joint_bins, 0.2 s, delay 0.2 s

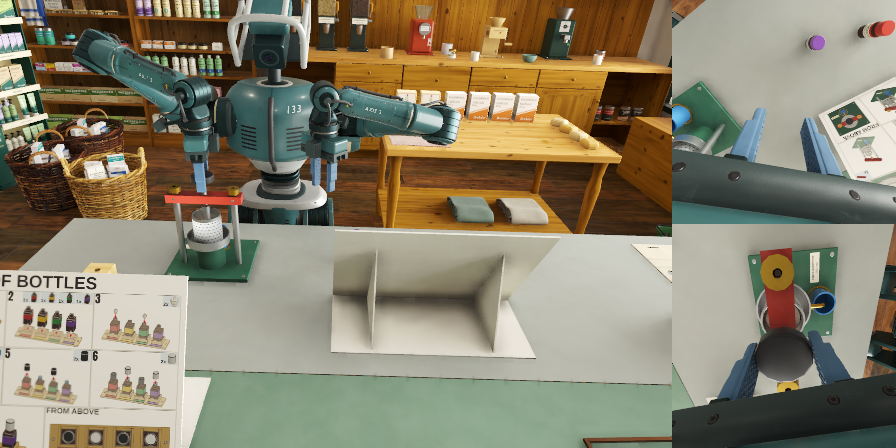R joints 141 35 -121 114 128 -78 146, 370 -137 240, 0 0 -100, -99 -13 0, 53. L joints 104 44 -77 121 110 -104 -144, 347 148 233, 0 0 -100, 70 71 0, 40. Torso joints 389. Base. Camera 1395 162 688, -88 2 -47, 0 100 3

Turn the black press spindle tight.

128 128 128 128 128 128 128 149 128 128 128 128 128 128 128 92 128 128 128 128
